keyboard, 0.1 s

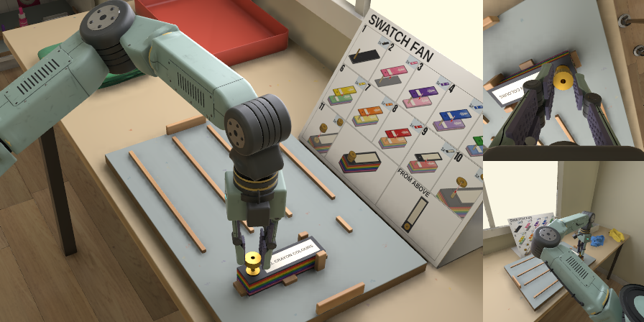R 27 806 767, 0 100 0, -99 0 -10, 24. Base. Camera 903, 1 63 78, 100 -1 0

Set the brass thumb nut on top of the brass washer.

> f2 x6
